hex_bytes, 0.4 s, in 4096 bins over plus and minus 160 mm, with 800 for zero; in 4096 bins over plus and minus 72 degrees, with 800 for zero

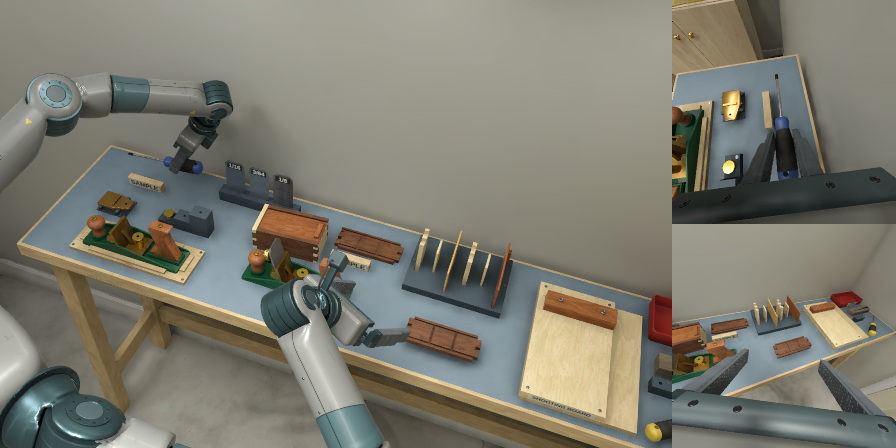R 109 963 717, 55 67 50, 67 0 -74, 128. L -349 1120 1276, -45 88 17, 34 0 94, 32. Base. Camera 1200, 3 72 69, 100 -4 0

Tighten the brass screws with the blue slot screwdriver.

800803801800800800000A606FD42A80B748820FF9800800800
